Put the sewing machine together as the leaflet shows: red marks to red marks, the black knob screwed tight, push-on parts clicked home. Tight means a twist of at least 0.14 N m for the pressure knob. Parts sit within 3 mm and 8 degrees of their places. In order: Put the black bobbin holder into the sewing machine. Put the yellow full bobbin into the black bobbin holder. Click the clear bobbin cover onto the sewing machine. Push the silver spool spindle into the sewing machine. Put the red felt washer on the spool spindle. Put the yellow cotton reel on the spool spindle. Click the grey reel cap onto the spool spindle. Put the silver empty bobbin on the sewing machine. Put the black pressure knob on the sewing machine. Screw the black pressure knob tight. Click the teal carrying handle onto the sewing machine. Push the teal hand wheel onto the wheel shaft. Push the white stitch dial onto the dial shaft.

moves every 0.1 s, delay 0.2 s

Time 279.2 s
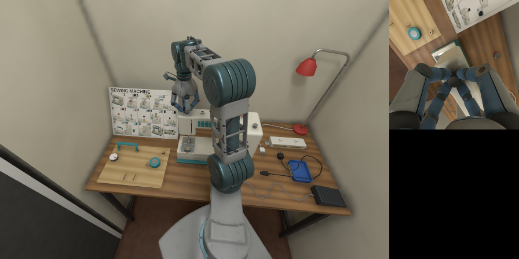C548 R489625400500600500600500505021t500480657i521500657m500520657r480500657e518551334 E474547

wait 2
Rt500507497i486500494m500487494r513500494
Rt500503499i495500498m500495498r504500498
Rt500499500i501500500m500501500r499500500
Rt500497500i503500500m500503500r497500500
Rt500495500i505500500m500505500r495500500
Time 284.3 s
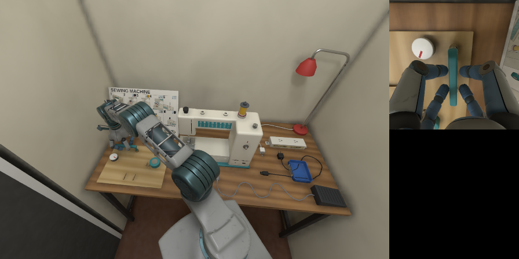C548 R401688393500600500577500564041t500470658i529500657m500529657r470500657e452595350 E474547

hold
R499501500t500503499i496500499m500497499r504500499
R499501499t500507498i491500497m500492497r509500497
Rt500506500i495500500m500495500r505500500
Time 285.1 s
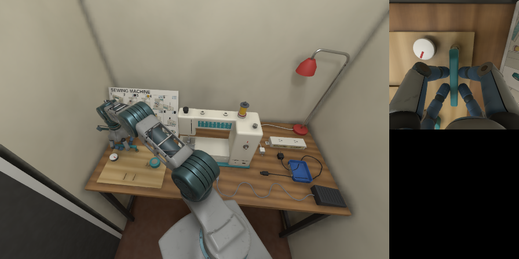C548 R400689393500600500577500564030t500476658i524500657m500525657r476500657e451596350 E474547

Rt500500499i500500499m500499499r503500499
Rt500506497i489500495m500491496r509500496
Rt500512494i480500490m500482491r517500491
Rt500516492i475500487m500477488r522500488
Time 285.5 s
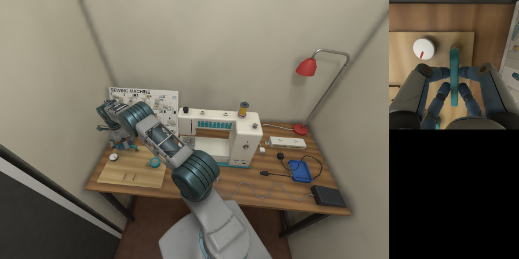C548 R400689393500600500577500564027t500478658i524500658m500524658r478500658e451596350 E474547

Rr522500488
Rt500514493
hold
hold
R500493500
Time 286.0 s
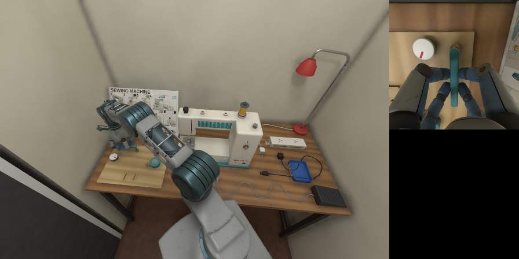C548 R400689393500600500577500564022t500480657i521500657m500522657r480500657e451596350 E474547

R500487500
R500483500
R500483500
R500489500
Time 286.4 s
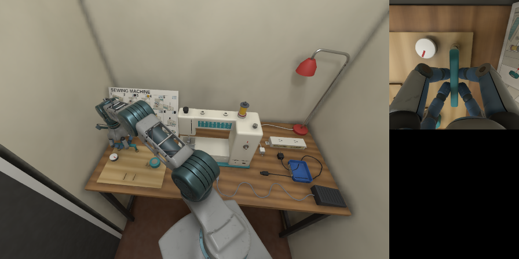C548 R400684393500600500577500564023t500480657i521500657m500522657r480500657e452593350 E474547

hold
hold
hold
hold
R502485500501500502500
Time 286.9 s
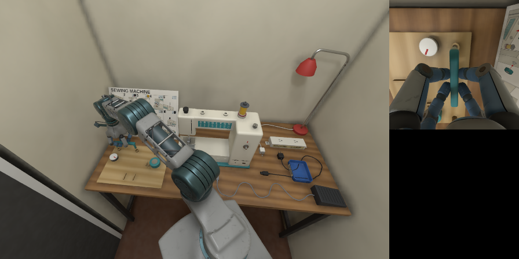C548 R400682393500600500577500564023t500480657i521500657m500522657r480500657e452592349 E474547

R505469499502500504500
R511452498505500506500
R515442497507499509500
R522438496510499513500
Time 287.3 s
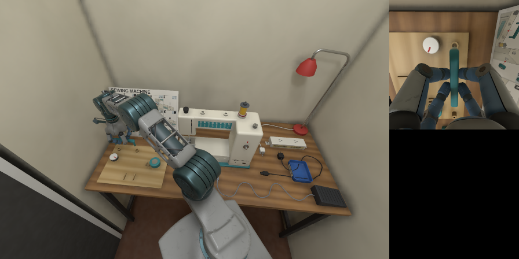C548 R402673393496600502577501564023t500480657i521500657m500522657r480500657e455586348 E474547

R531440495512500517500m501479489
R538444494514500518500m501479489
R543447493516500517500m501479489
R547452492515500515500m501479489
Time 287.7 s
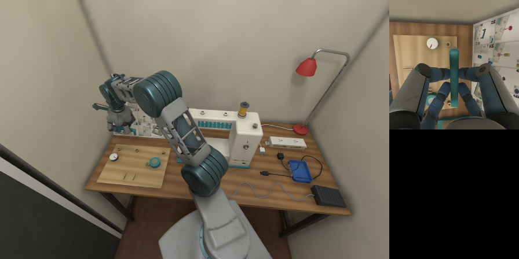C548 R411648391475595519576507565022t500480657i521500657m500522657r480500657e476562339 E474547

R551457493514501512500m502479489
R554461494511501507500m502479489
R556464495509501502500m502479489
R558468496506502498500m502479489
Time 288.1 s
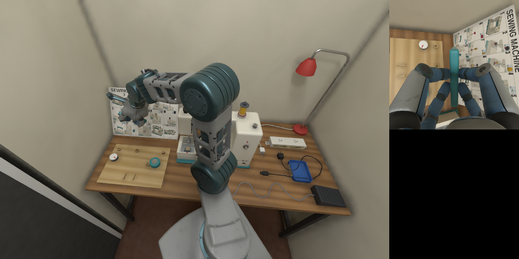C548 R431627389457581539575508566022t500480657i521500657m500521657r480500657e507549322 E474547

R560472497502503495500m502479489
R561475498499504492500m502479489
R563478500497504489500m502479489
R563482501494503487500m502479489
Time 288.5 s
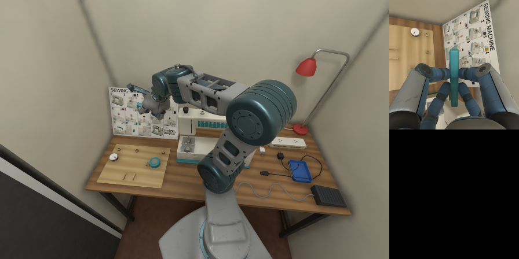C547 R456614387460579547577501564022t500480657i521500657m500521657r480500657e529550307 E474547

R564485502490503485500m502479489
R565488504485502483500m502479489
R565492505481501483500m502479489
R566497507478501485500m502479489
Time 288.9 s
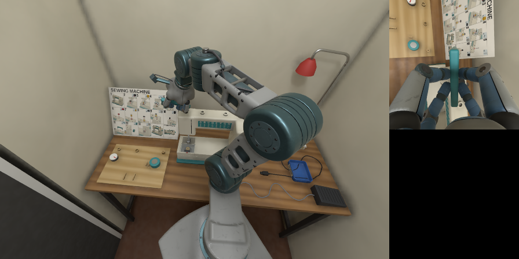C547 R487606388480590538578492562022t500480657i521500657m500521657r480500657e536551301 E474547

R565502508477501487500m502479489
R559510509479500490500m502479489
R548517509483500494500m502479489
R530521508490501497500m502479489
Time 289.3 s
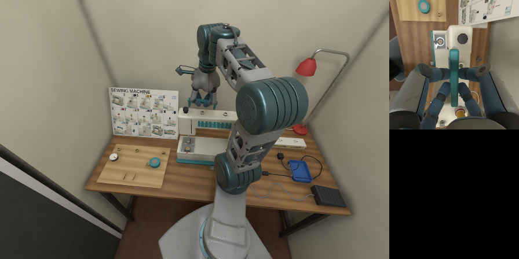C548 R511606389496599512577495563022t500480657i521500657m500522657r480500657e534549310 E474547

R512521507496501498500m502479489
R502513504m503479489
Rm503479489
Rm503479489
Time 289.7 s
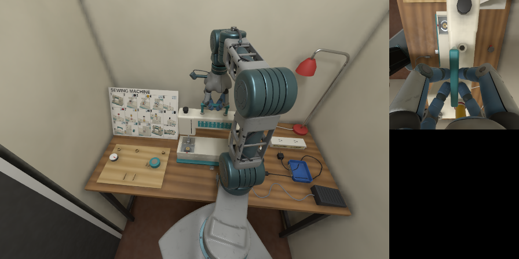C548 R522615392500600500578500563022t500480657i521500657m500521657r480500657e534549321 E474547

Rm503479489
Rm503479489
Rm503479489
R500500503m503479489
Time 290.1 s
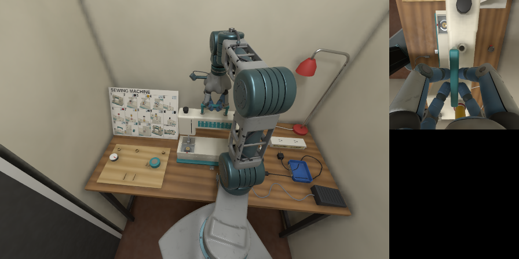C548 R522615392500600500578500563022t500480657i521500657m500521657r480500657e534549321 E474547

R501502509m503479489
R502504512m503479489
R502505510m503479489
R500504505m503479489
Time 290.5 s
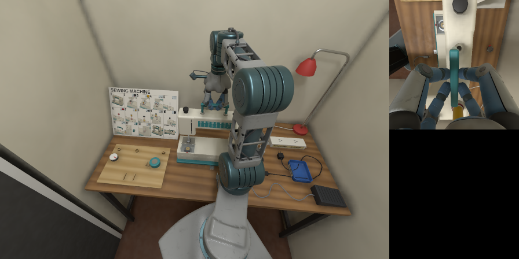C548 R522616395500600500578500563022t500480657i521500657m500521657r480500657e533549323 E474547

R500502502m503479489
Rm503479489
Rm503479489
Rm503479489
R499500499500499500500m503479489
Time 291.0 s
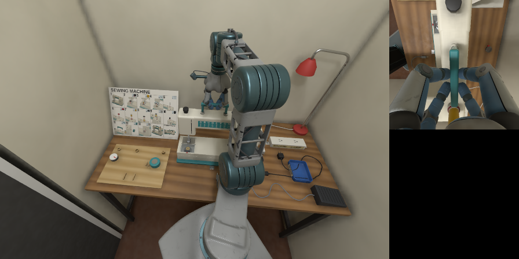C548 R522617397500600500578500563022t500480657i521500657m500521657r480500657e533549325 E474547

R499501499t501513494m503479489
R500502499t501513494m503479489
R500504499m503479489
R500504500m503479489
Rt501513493i477500488m504479489
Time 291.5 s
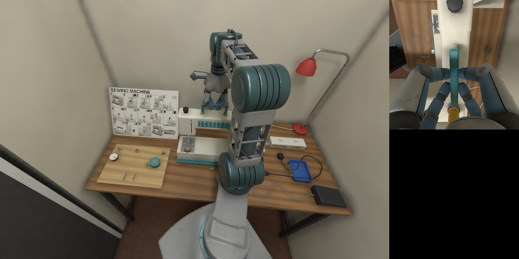C548 R522618396500600500577500564023t500480657i521500657m500521657r480500657e533549325 E474547

R500500500m504479489r520500489
Rt501513494m504479489
Rt501513494m504479489
R500501500t501513494m504479489
R500503500t501513494i476500488m504479489
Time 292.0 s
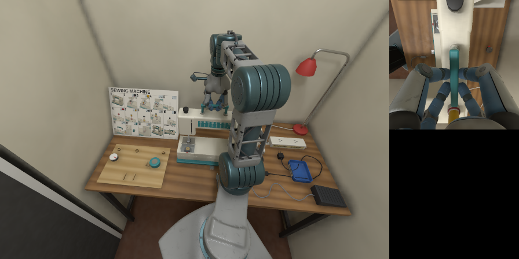C548 R522619396500600500577500564023t500480657i521500657m500521657r480500657e533549325 E474547

R500504500m504479488
R500504500m504479488
R500504499t501513494i477500488m504479489
R500506499m504479489
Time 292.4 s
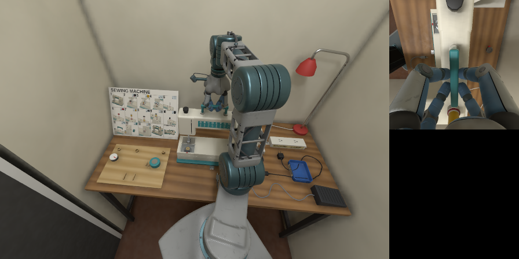C547 R522620396500600500577500564022t500480657i521500657m500521656r480500657e533549325 E474547

Rt501513494m504479489
Rt501513494m504479489
Rt501513494m504479489
Rt501513494m504479489
Rt501513494m504479489
R499504499t501513494m504479489
R499500499t501513494m504479489
R500499499t501513494m504479489r519500490
R500499499t501513494m504479489
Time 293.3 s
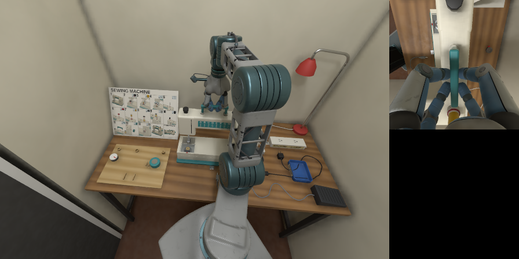C547 R522620397500600501577500563022t500480657i521500657m500521656r480500657e533549325 E474547

Rt501513494m504479489
Rt501513494m504479489
Rt501513494i477500487m504479489
Rt501513494m504479489
R499500499t501513494m504479489
Rt500507497i488500494m502489495r510500495
Rt500499500i500500501m500499500r500500501
Rt500498500i502500500m500502500r498500500
Rt500496500i504500500m500504500r496500500
Rt500491500i509500499m500509499r491500499
Rt500490500i510500499m500510500r489500500
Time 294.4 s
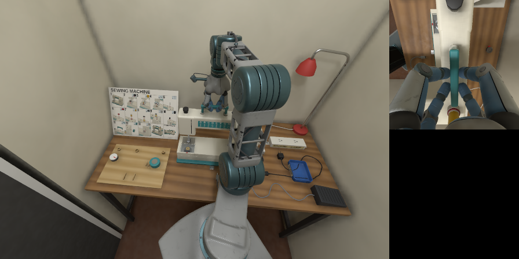C548 R522620396500600500577500564028t500477657i524500658m500524657r478500657e533549325 E474547

Rt500494500r493500500
Ri502500500m500501500
Rm500499500
hold
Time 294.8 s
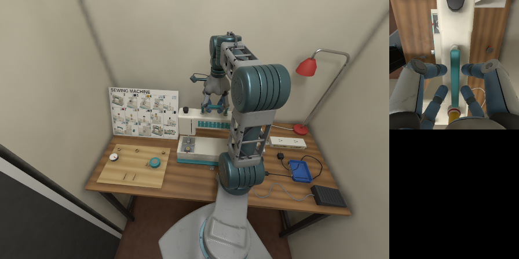C548 R522620396500600500577500564045t500468657i532500657m500532657r468500657e533549325 E474547

hold
R500488500
R500476500t500493500i507500500m500507500r493500500
R496471498503501503500t500481500i519500500m500519500r481500500
R492473496505502505500t500474500i526500500m500526500r474500500
R488477492508502507500t500480500e513499488
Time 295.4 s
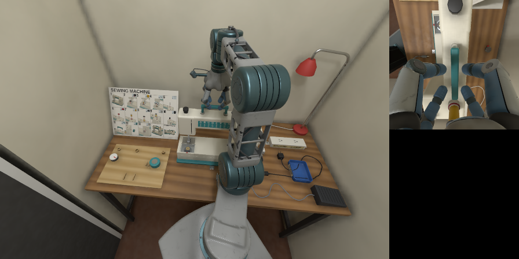C548 R522613396500600501577500564052t500464657i536500657m500536657r465500657e533549325 E474547

R478485487513503513500r488500500e518499470
R468495481517504520500m500505500e517499449
R459504476518504523500e513503440
R454513477516504523500
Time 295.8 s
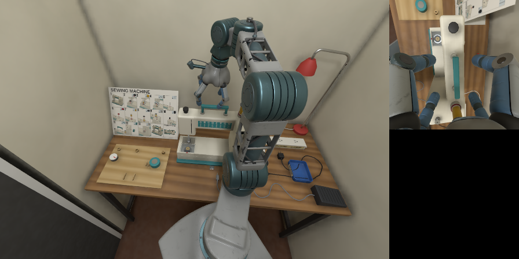C548 R512604392482596520580502560099t500441657i559500657m500559657r441500657e538548311 E474547

R451522478510503521500
R450528478504503517500
R450533480498502513500
R452536482494502510500
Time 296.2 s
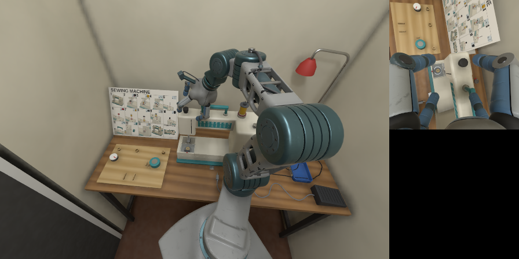C547 R494610384460584536581514557100t500440657i559500657m500559657r441500657e540551295 E474547

R454539483492501507500
R456542484492501507500
R458545486494502508500e490492531
R461547488495502509500e493491542
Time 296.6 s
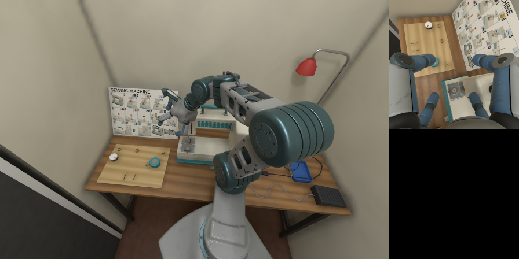C547 R474626377450581530580529553100t500440657i559500657m500559657r441500657e538552296 E474547

R465549490498502511500e491493552
R467551491500503513500e481500556
R470553491502503514500e465510556
R473555493504503515500e452525555
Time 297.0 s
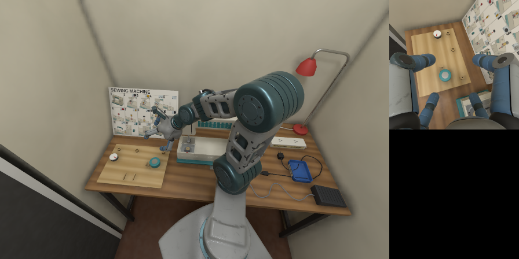C548 R456648372439574528576545547100t500440657i559500657m500559657r441500657e531549319 E474547

R477557496504503513500e450540549
R482554498503503511500e455548538
R488543499502502507500e465543526
R493531500502501504500e477532518
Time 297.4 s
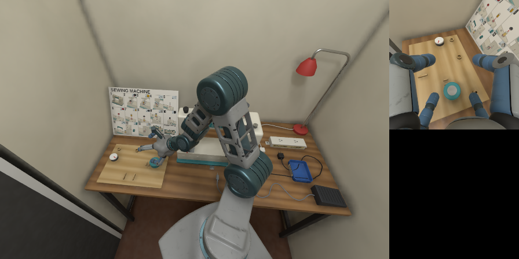C548 R446668371429562533569555547100t500440657i559500657m500559657r441500657e516557335 E474547

R497516500501501502500
hold
hold
hold
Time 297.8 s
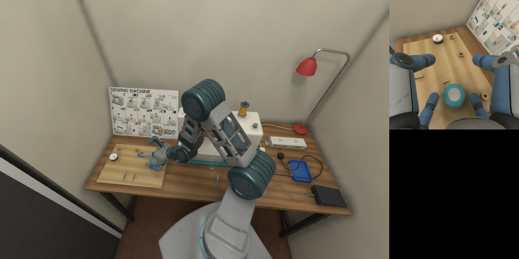C548 R443678371426557536567558546100t500440657i559500657m500559657r441500657e505571343 E474547

R498509501
R496516501
R496517502
R497514502
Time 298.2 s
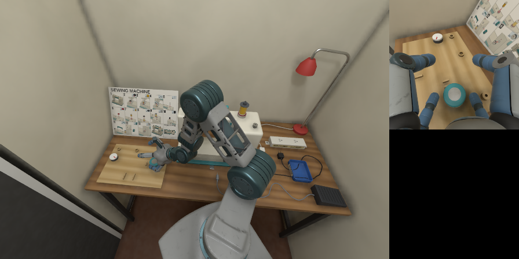C547 R442680371426557535567558546100t500440657i559500657m500559657r441500657e504572344 E474547

R498512501
R497510501
R498506500
hold
